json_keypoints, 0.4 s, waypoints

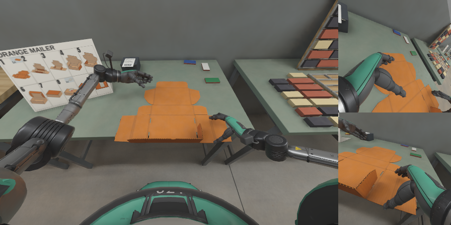R 372 -211 874, 20 51 -84, 98 -1 22, 96, tips 15 -12 123, 21 105 124, 4 106 126, -13 107 122, -28 104 102. L 622 120 957, -29 -89 -34, -95 21 25, 96, tips 15 12 123, 21 -105 124, 4 -106 125, -13 -107 122, -28 -104 102. Base. Head 0 48. Camera 111 -1 1341, 61 0 -79, 0 -100 0
{"right": {"points": [348.5, -271.3, 974.9, 315.4, -209.8, 861.4, 428.6, -211.3, 886.9], "thumb": [15.3, -12.4, 122.6], "index": [20.9, 105.4, 124.0], "middle": [4.2, 105.9, 125.6], "ring": [-12.5, 106.8, 121.6], "little": [-28.1, 104.4, 102.2]}, "left": {"points": [656.3, 227.1, 997.5, 567.0, 131.9, 970.8, 676.8, 107.5, 942.3], "thumb": [15.3, 11.9, 123.1], "index": [21.5, -105.5, 124.3], "middle": [4.0, -106.2, 125.1], "ring": [-12.5, -106.9, 121.5], "little": [-28.1, -104.4, 102.2]}, "base": [0.0, 0.0, 0.000], "head": [-0.001, 0.837]}

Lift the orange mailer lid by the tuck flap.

{"right": {"points": [349.2, -270.2, 974.9, 316.4, -208.6, 861.3, 429.5, -210.4, 886.9], "thumb": [15.1, -11.9, 123.5], "index": [21.1, 105.6, 124.3], "ring": [-12.6, 106.7, 121.6], "little": [-28.2, 104.3, 102.2]}, "left": {"points": [664.0, 256.2, 983.0, 606.9, 135.8, 985.2, 718.0, 138.4, 951.8], "thumb": [15.1, 11.2, 123.8], "index": [21.4, -105.5, 124.5], "middle": [3.8, -105.9, 125.3]}, "base": [-0.1, -0.1, 0.000]}
